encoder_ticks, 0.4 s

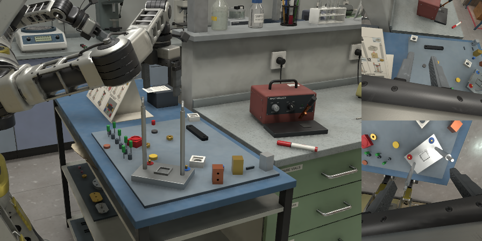R joints 111 41 -89 92 -74 101 29, 462 -188 289, 4 3 -100, 40 -92 -1, 104. L joints 140 72 -113 130 -105 63 54, 460 242 355, 81 -15 -57, -18 -98 0, 30. Torso joints 433. Base. Camera 19 -1230 607, 41 85 -34, 90 -43 0
3314,2519,1032,3099,1204,3199,2383,104,3642,2871,767,3529,857,2768,2657,30,433,0,0,2048

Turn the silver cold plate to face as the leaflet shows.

3315,2511,1024,3068,1212,3231,2378,104,3642,2871,767,3529,857,2768,2657,30,433,0,0,2048
